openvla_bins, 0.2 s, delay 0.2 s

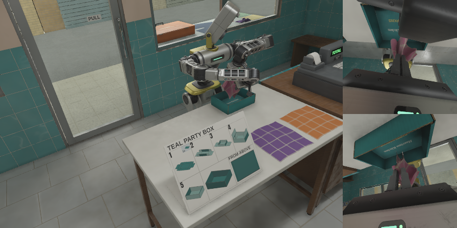R 421 -164 1560, -16 24 96, -94 25 -22, 9. L 396 -234 1584, -3 59 81, -94 25 -22, 2. Base. Camera 1732, -10 -84 -54

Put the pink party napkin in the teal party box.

128 129 131 127 128 129 93 128 128 128 128 128 128 0 128 128 128
